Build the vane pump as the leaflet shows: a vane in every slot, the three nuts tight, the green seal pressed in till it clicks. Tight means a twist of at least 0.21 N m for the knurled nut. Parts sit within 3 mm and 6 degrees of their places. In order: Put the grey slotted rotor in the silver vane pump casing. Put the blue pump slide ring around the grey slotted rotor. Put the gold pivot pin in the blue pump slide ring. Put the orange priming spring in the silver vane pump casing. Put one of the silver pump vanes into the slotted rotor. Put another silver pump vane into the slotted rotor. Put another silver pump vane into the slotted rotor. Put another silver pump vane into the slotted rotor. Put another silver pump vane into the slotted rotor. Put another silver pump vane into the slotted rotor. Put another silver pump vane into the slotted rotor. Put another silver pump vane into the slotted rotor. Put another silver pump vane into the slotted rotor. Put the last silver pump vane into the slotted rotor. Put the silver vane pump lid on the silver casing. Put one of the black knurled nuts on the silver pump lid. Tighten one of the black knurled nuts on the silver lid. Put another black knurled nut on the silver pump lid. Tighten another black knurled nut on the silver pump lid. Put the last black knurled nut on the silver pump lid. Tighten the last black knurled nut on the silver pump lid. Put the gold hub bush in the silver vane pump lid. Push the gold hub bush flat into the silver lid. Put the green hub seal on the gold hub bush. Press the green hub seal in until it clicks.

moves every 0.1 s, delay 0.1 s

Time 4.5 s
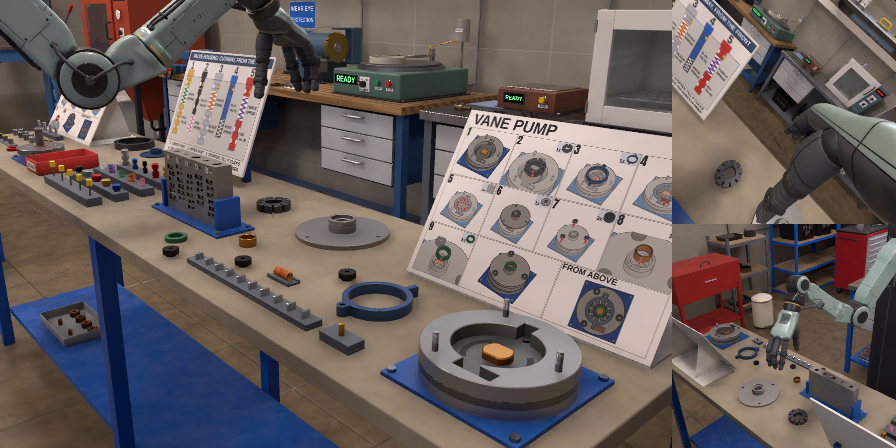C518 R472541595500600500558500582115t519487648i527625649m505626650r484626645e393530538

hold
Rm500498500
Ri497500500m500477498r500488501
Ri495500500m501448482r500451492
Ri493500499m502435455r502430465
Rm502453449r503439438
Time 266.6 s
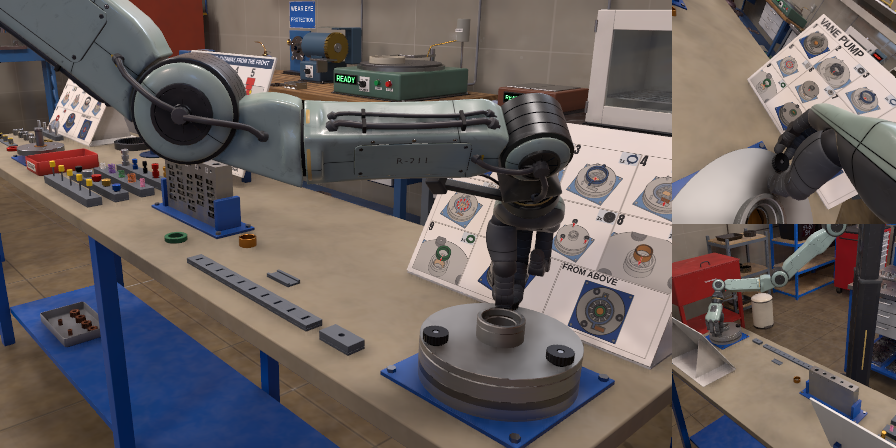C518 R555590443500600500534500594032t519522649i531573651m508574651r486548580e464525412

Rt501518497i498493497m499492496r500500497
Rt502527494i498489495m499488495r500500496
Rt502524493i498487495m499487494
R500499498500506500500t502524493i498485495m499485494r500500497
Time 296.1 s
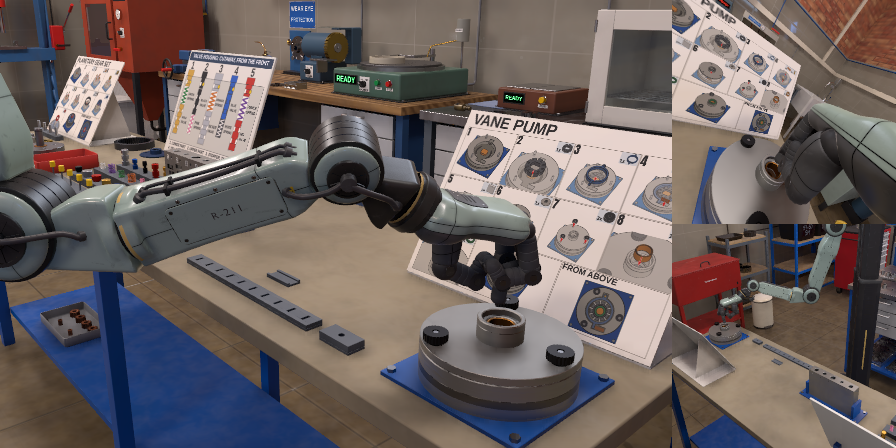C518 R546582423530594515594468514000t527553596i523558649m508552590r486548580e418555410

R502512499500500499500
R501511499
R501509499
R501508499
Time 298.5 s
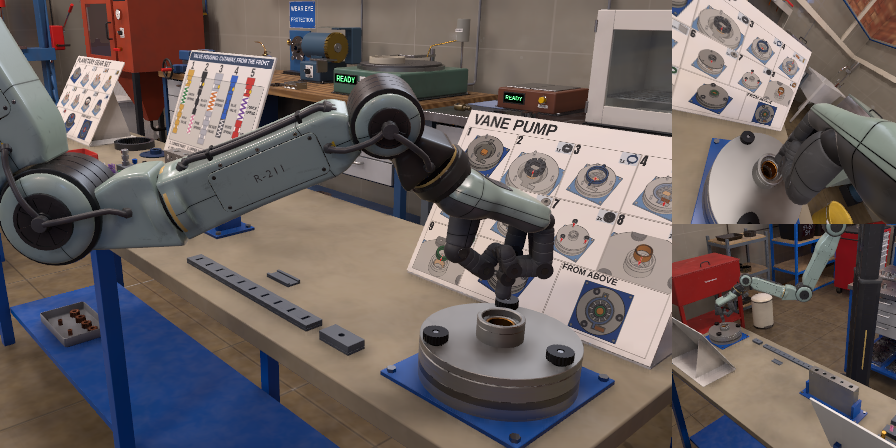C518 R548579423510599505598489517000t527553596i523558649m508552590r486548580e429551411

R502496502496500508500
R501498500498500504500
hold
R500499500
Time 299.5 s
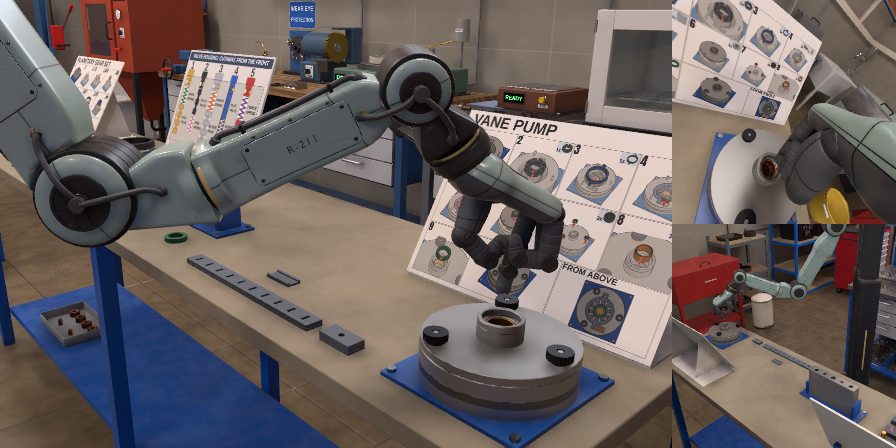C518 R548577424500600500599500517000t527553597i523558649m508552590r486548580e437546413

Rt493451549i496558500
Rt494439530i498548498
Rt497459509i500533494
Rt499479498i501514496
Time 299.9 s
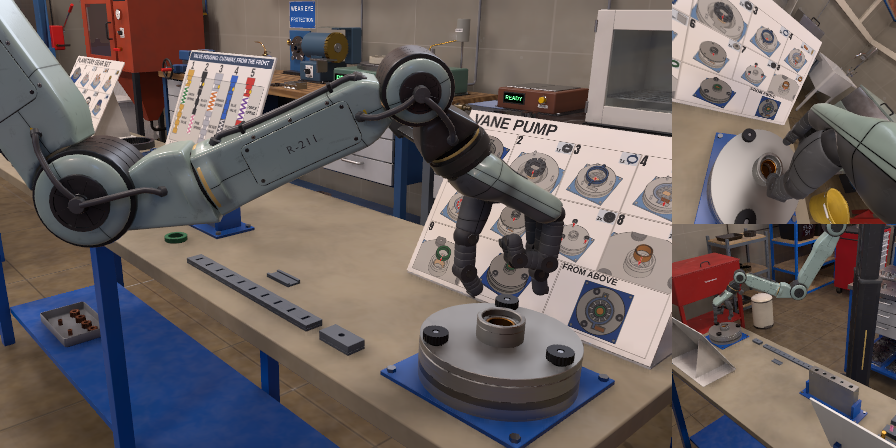C518 R548577424500600500599500517052t521510650i519611652m508552590r486548580e437546413

Rt499491498i500507498
hold
Rt500499500i500498501
R496495503t500508501i500489502
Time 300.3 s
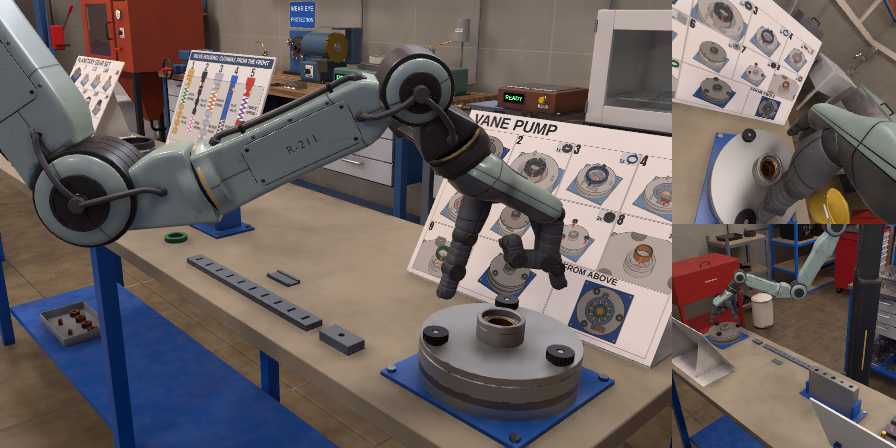C518 R548577424500600500599500517082t519487648i520625648m508552590r486548580e437546413

R491487509t500511501i500486502
R481484519500501500500t500511500i500486500
R471486528500502500500t500509500i500490500
R465491534t500509500i500490499
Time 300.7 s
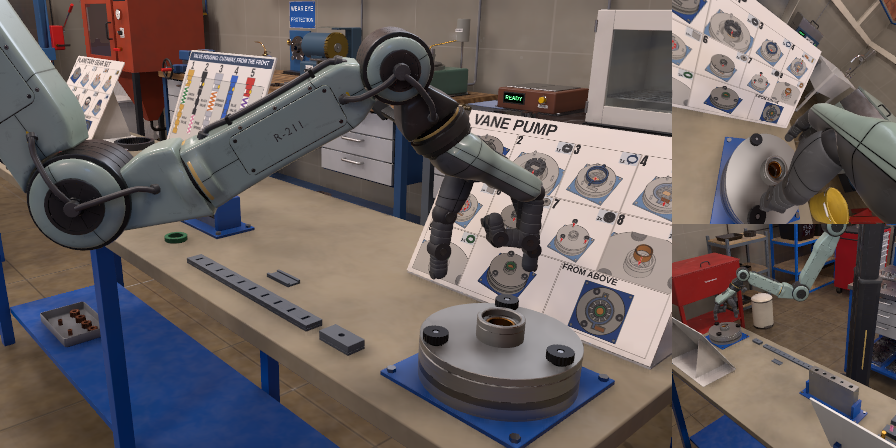C518 R542572430501600500599499516062t519499649i520609650m508552590r486548580e435548415

R463496537500502501500t500510500i500490493
R462499538t500510497i500489488
R462500539500502501500t501511490i502491484
R462502539t502511484i501497492
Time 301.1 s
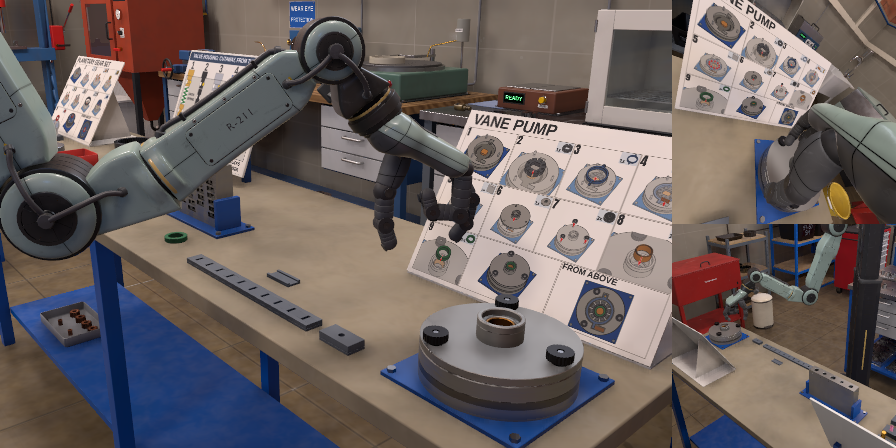C518 R526570446501600500599499513042t519512647i520595641m508552590r486548580e423553420

R461503539500501501500t502509483i501497492
R462504538500502501500t501504490i501498496
R462504538500502501500t499501499i500498499
R462505538500501501500t500503500i501497500m500500497r500500498
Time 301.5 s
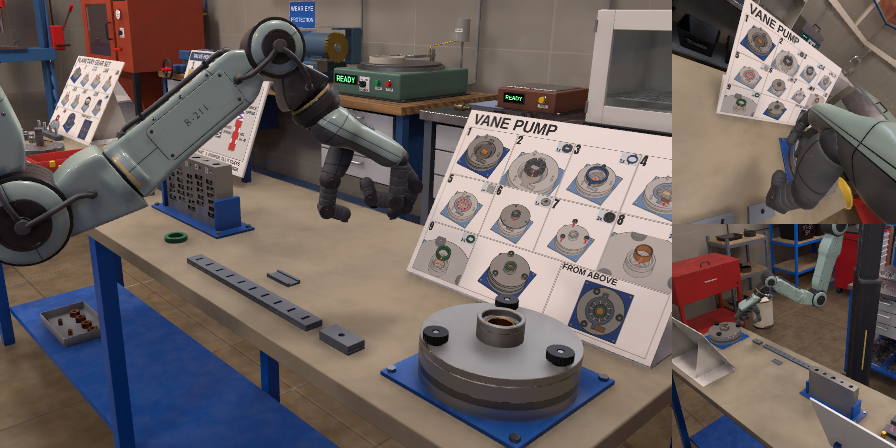C518 R509571464501600500600499510030t522522630i522590631m508552590r486548580e412556423

R463506538500501501500t500499501i500500499m499500500r501500500
R463506538500502501500t500502500i500498498m500500499r500500499
R463506538t500504498i500496498m500500496r500500496
R462508537501501501500t501500498i500501500m500500501r500500501
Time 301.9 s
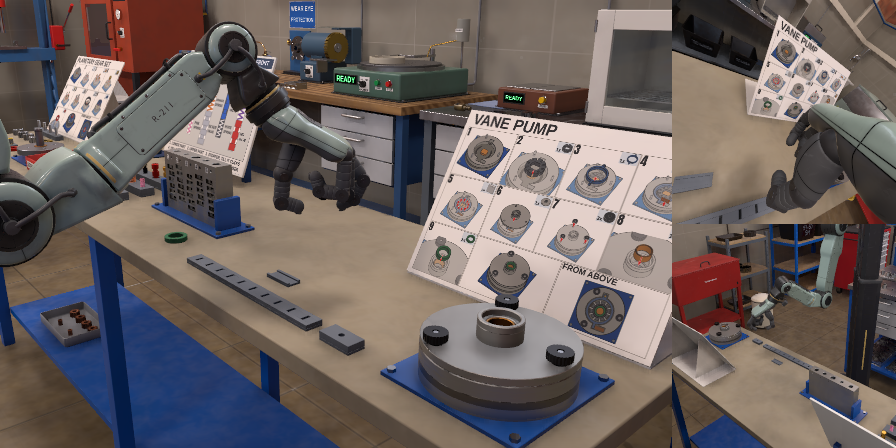C518 R492574481501600499600499507028t521523631i522588630m508552588r487548579e404557426

R462508537501502501500r500500502
R463508538
R463508538500501501500
R463509537500502501500
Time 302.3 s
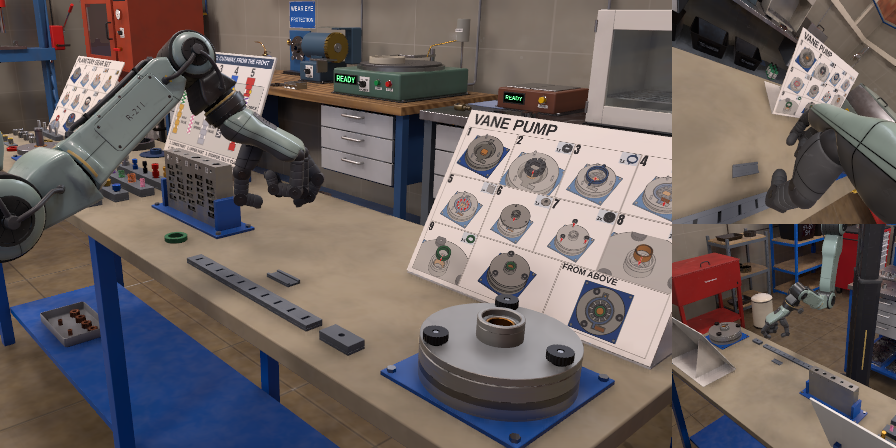C518 R475577498501600500600499504028t522523629i522589630m508552589r487548580e400558429

R463509537
R463510537500501501500
R463511537500502501500
R464512537501502500500
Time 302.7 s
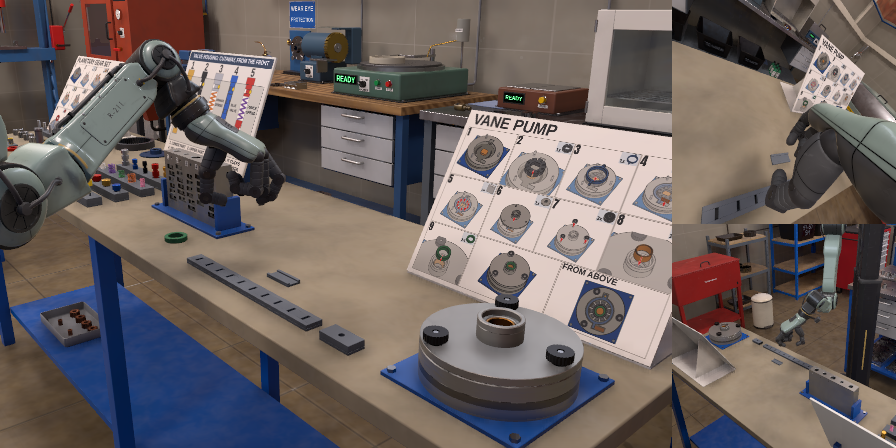C518 R459582514501600499600499501029t522523629i522590630m508552589r487548580e397557435

R464512537
R463513536500501501500
R464513536500502501500
R464515536
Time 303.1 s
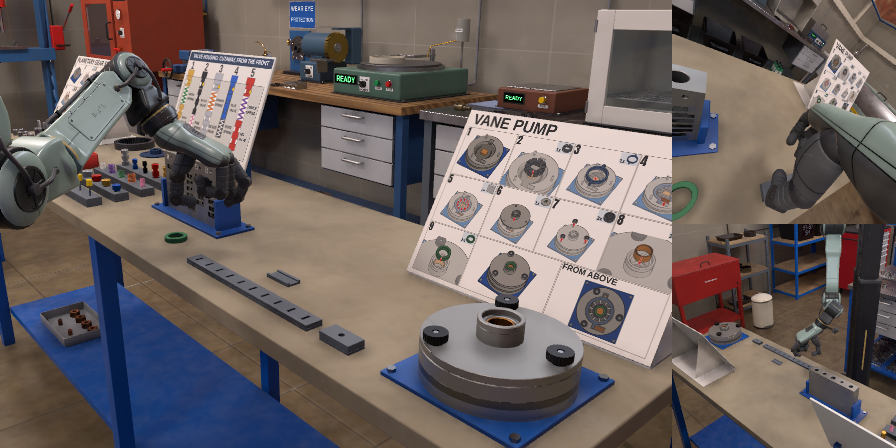C518 R442587531501600499600499498029t522523629i522590630m508552589r487548580e394554445

R464517536501501501500
R466519534501502501500
R469522531
R477522523
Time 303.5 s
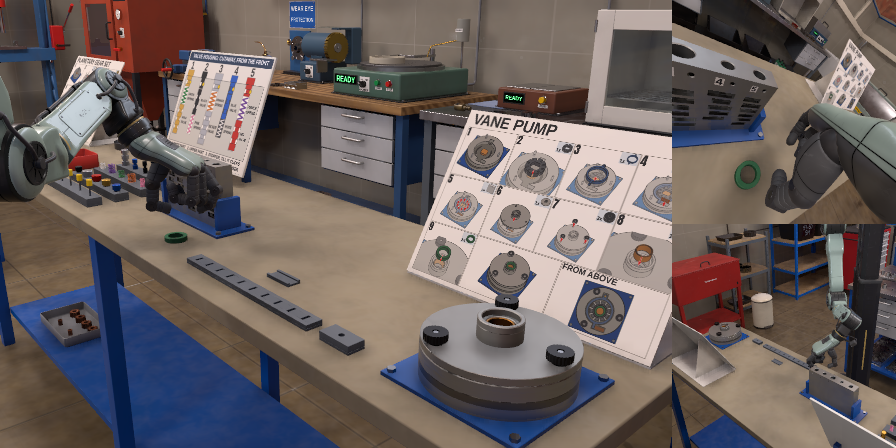C518 R427596546501600499600499496029t522523629i522590630m508552589r487548580e391549457

R486519514
R494513506
hold
R500501499501501500500
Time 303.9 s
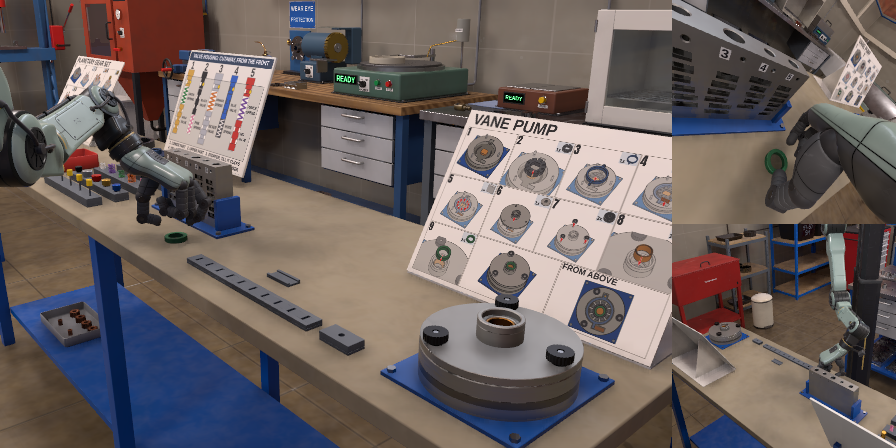C518 R421603552500600499600500496029t522523629i522590630m508552589r487548580e388546463

hold
R500500500500500500500
hold
R502503500
R504509499500500501500
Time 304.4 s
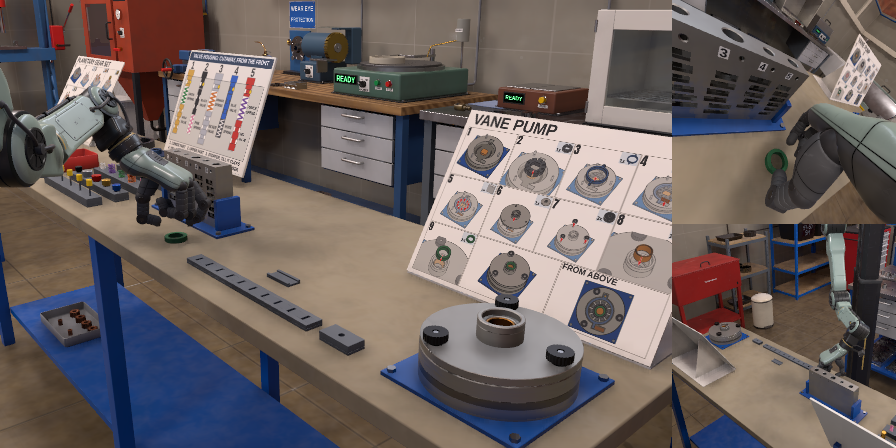C518 R421603552500600500600500495029t522523629i522590630m508552589r487548580e388546463

R503512498
R501512499
R500508500
hold
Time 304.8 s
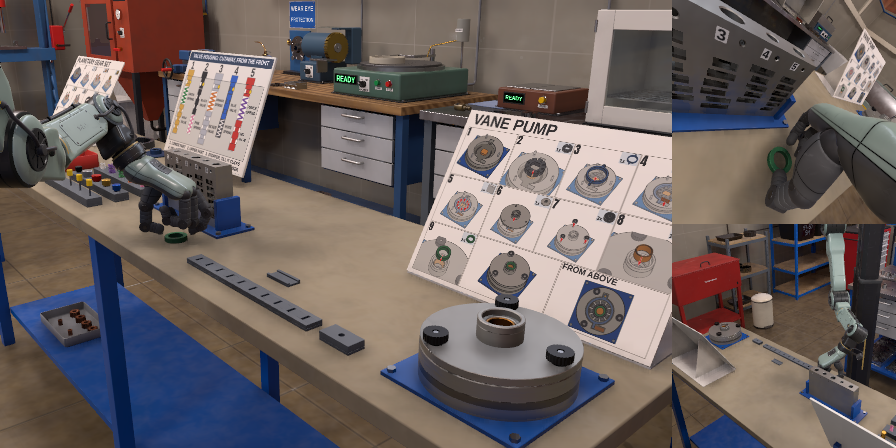C518 R422608552499600500600501495029t522523629i522590630m508552589r487548580e389546463

hold
hold
hold
Rt500503499i501496500
R499500500t500504499i501495500
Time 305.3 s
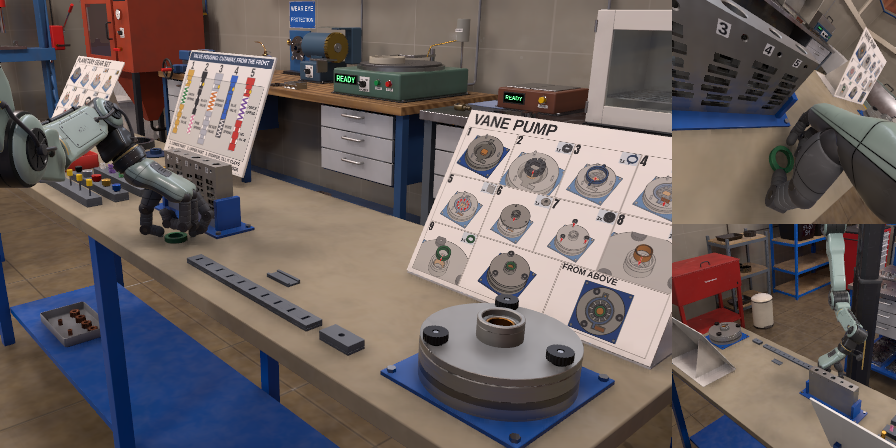C518 R422609552500600500600500495029t522523629i522590630m508552589r487548580e389546463

Rt500504500
Rt500504500i500495500
Rt500504500i500495500
Ri500495500
Rt500500499i500498499r500500499
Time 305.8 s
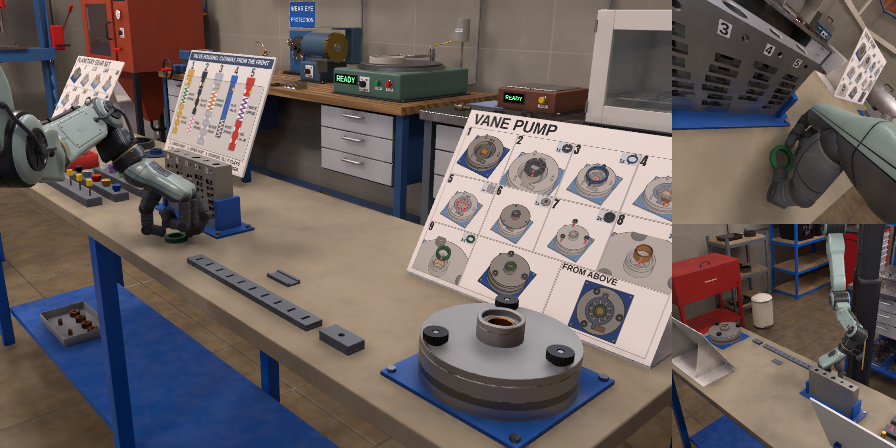C518 R422608552500600500600500495021t522527629i522584631m508552589r487548580e389546463

Rt500503498i500496498m500500497r500500497
R502495498i501496498m500500496r500500496
R504486496t501505499i501495499
R512479489t500504499i501494498m500500496r500500497
R522476478m500500496r500500497
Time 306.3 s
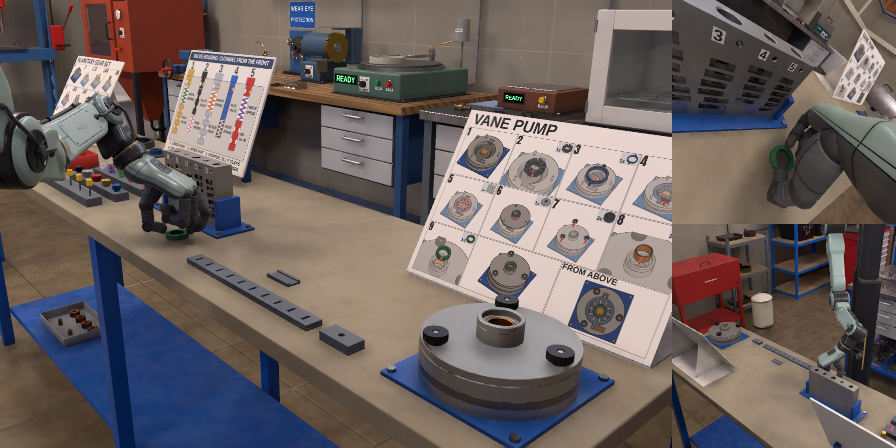C518 R423606551500600500600500495021t522528629i523584631m508552586r487548576e389547462

R530477469r500500497
R534480465m500500496r500501497
R537483463r500501497
R537485462m500500496r500501497
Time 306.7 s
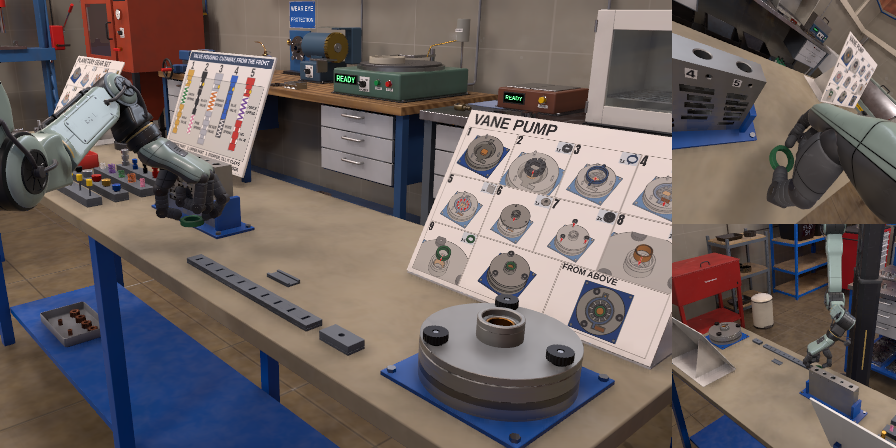C518 R435595539499600500600501495021t522528629i523584631m508553581r487549573e392552452

R537487462499501499500
R537489462m501501497r500501497
R537489462
R538490462
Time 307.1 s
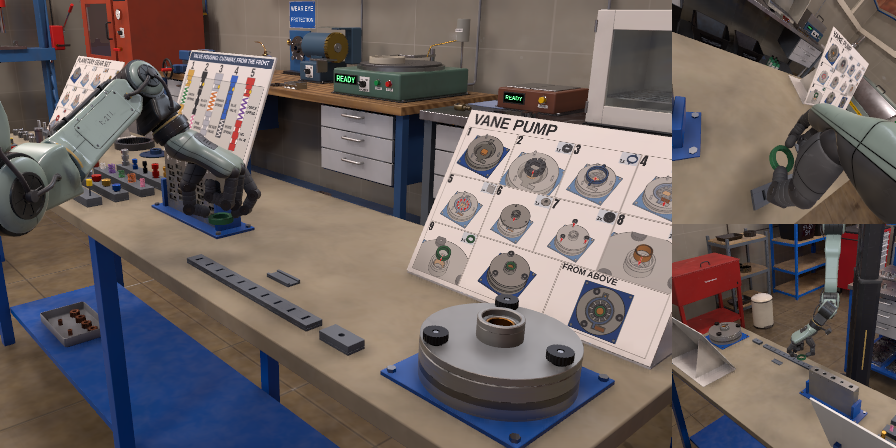C518 R451589522500600500600500495021t522528629i523584631m508553577r487550569e396555440

R538490462m500501499r500501499
R537491463
R537492463500501499500
R538492462
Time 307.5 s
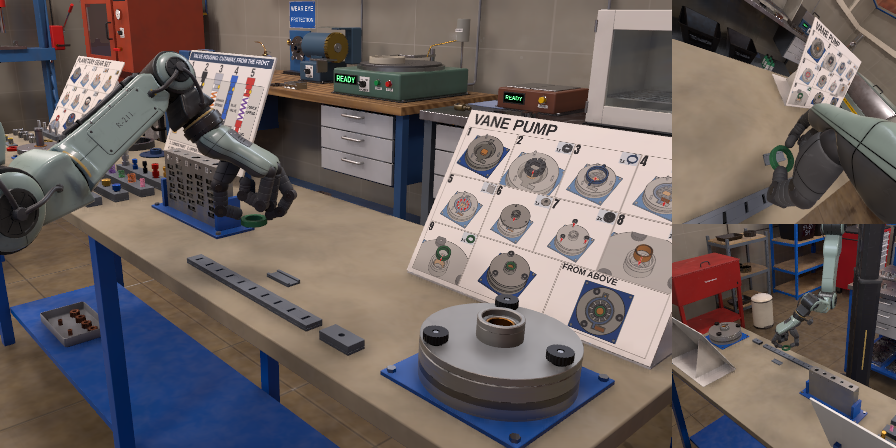C518 R468585505499600500600501495022t522528629i523584631m509554576r487551567e398557432

R538493461
R538493462499501499500
R537493463
R537494463
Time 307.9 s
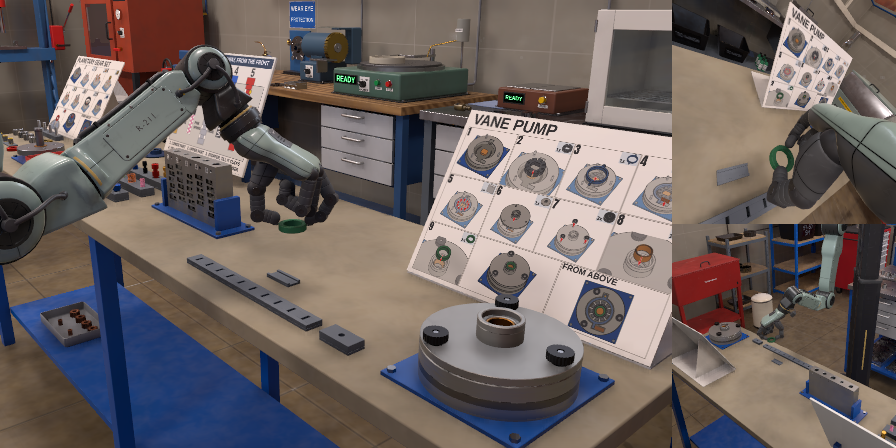C518 R485582487499600500600501494022t522528629i523584631m509554576r487551567e401558427

R538495462
R538495461
R538495461500501500500
R538496462
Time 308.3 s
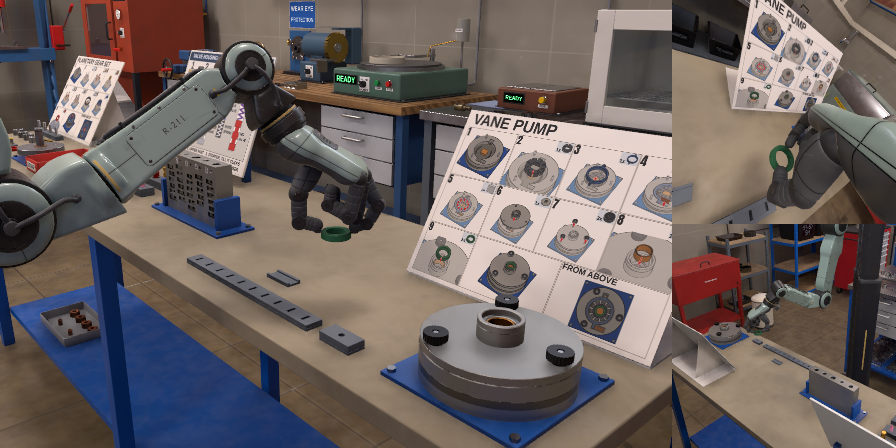C518 R502579470500600500600500493022t522528629i523584631m509554576r487551567e406557425

R538497462
R537498462
R538499462
R538500462
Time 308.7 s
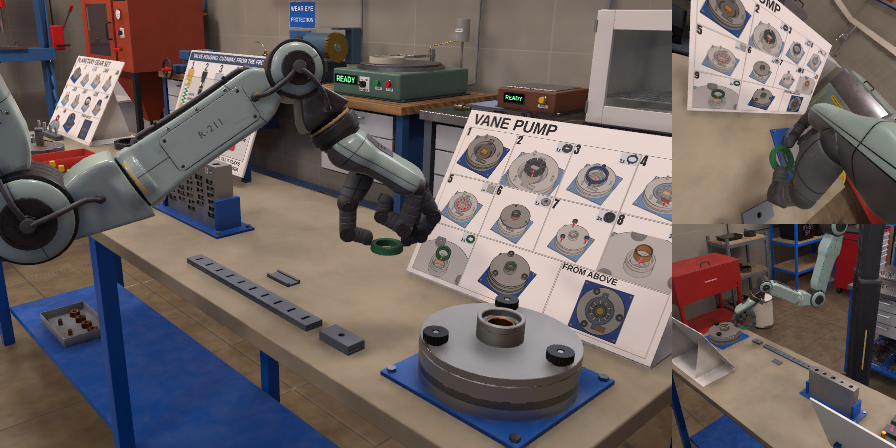C518 R519578453499600500600501493022t522528629i523584631m509554576r487551567e415555423

R538502462500501499500
R538504462
R536507463
R534510466499501499500
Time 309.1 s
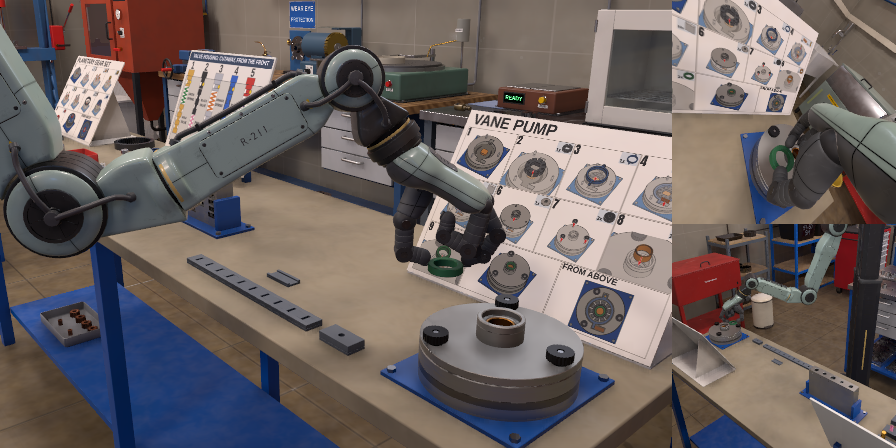C518 R536579436499600500600501492022t522528629i523584631m509554576r487551567e427551419

R526513474
R516516485
R507513494
R502505499
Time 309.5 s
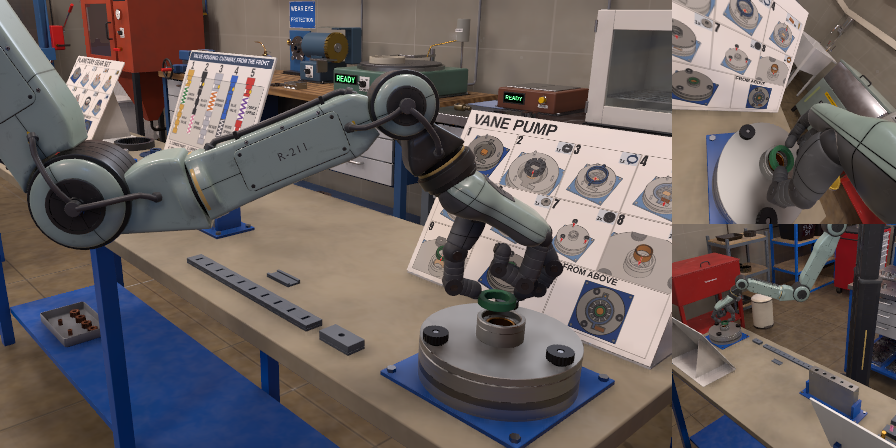C518 R547585424499600500600501492022t522528629i523584631m509554576r487551567e434548416

hold
R499500501500500499500
hold
R500500501
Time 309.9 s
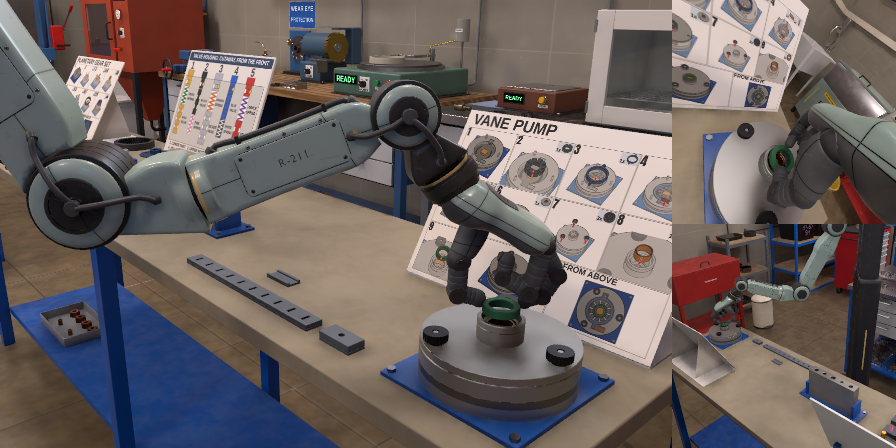C518 R548586423500600500600500491022t522528629i523584631m509554576r487551567e434548415

R501502500
R502504498
R502505497
R501505499
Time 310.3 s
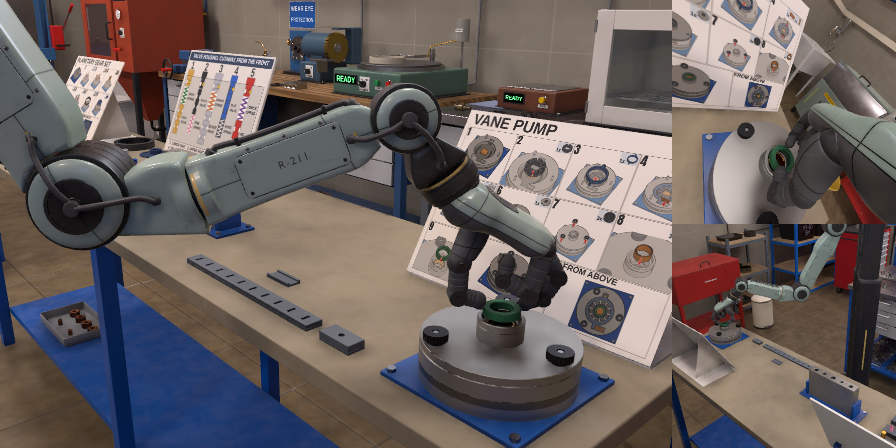C518 R548587423500600500600500492022t522528629i523584631m509554576r487551567e434548415

R500503500
R500502500
hold
hold
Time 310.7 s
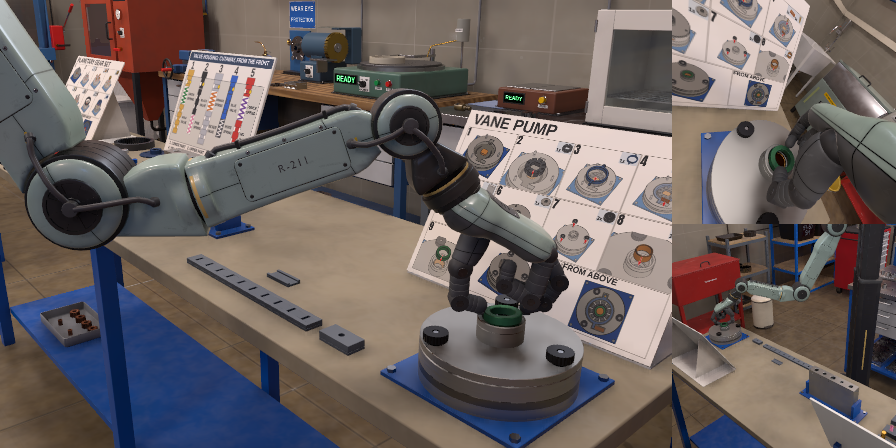C518 R549588423501600500600499492022t522527629i523583630m509554576r487551567e434548415

R500502499t500503499i501496499
Rt500501500i500499500
Rt500499500i500501500
hold
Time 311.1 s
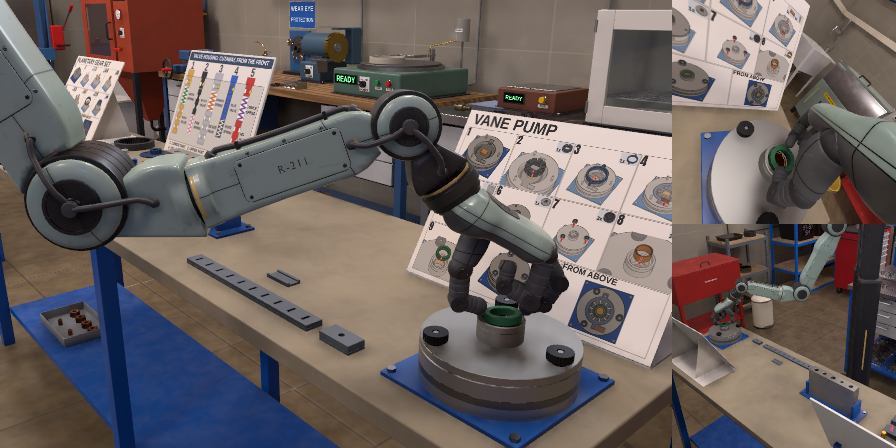C518 R549588423501600500600499492022t522527630i523583630m509554576r487551567e434548415

Rt500499499i500502500
Rt500498500i500502500
hold
R500499501t500499500i499502500m500499504r500499504
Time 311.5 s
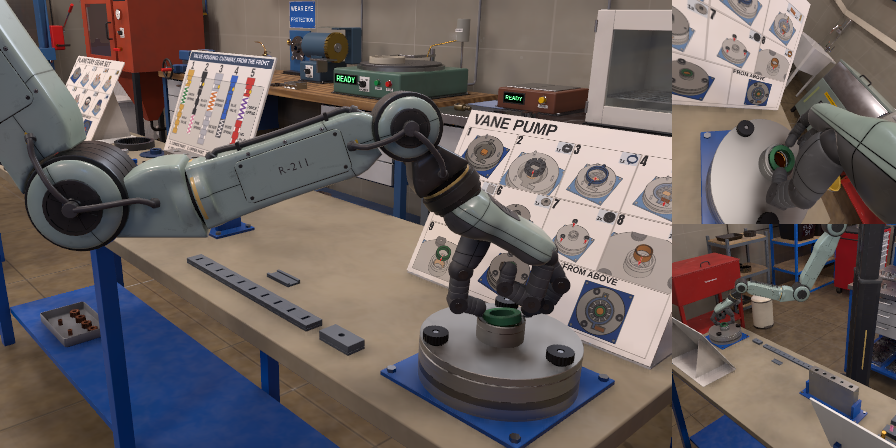C518 R549589422500600500600500491025t522525629i523585630m509554576r487551567e434548415

R500498501m500498508r500497507
R500495500t500501499m500498509r500497508
R500493500m499499508r500499507
R500494500m499500506r500500505
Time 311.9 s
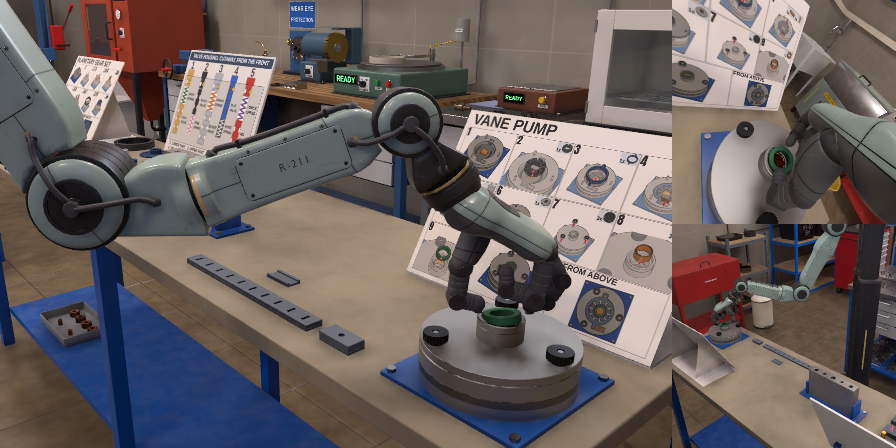C518 R549587423500600500600500491025t522525629i522587630m508552584r487548575e434548415

Rr500500504
hold
Rm500500501
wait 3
R500500499
hold
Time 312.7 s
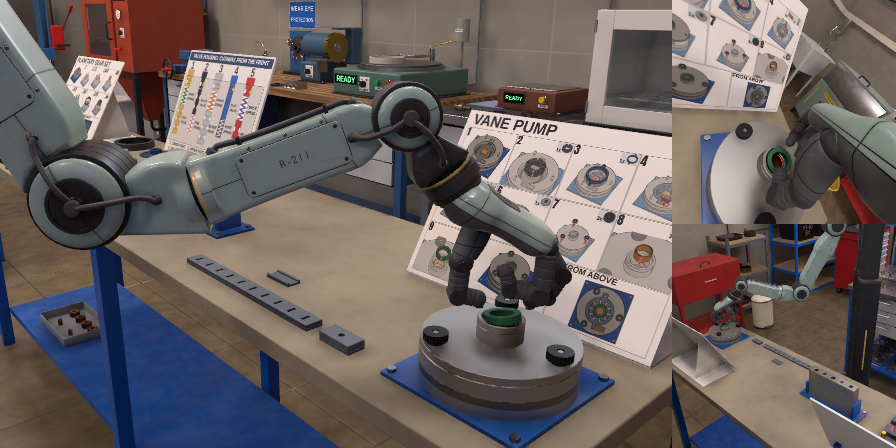C518 R549586423500600500600500492025t522525629i522587630m508552589r487548580e434548415

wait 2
Rt500504500i500497500
Rt500505500i501495500
hold
Rt500503500i501496500
